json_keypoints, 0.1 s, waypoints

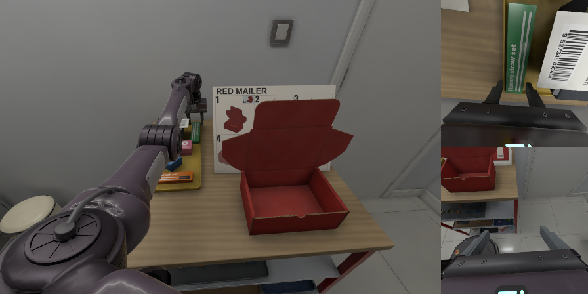R 381 -289 997, 50 46 -73, 71 -70 4, 110. L 624 636 885, 12 12 -98, -69 73 1, 48. Base. Head 40 38. Camera 120 56 1327, 60 51 -62, 64 -76 0
{"right": {"points": [320.8, -344.4, 1085.2, 334.4, -243.1, 994.7, 426.8, -334.4, 999.8]}, "left": {"points": [609.1, 621.7, 1003.6, 600.3, 661.2, 885.6, 647.3, 611.6, 885.3]}, "base": [0.0, 0.0, 0.000], "head": [0.701, 0.661]}

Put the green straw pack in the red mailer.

{"right": {"points": [320.4, -344.5, 1085.1, 334.1, -243.2, 994.7, 426.5, -334.5, 999.8]}, "left": {"points": [606.2, 623.4, 998.8, 598.8, 663.6, 880.9, 645.0, 613.2, 880.7]}, "base": [0.0, 0.1, 0.000], "head": [0.698, 0.661]}
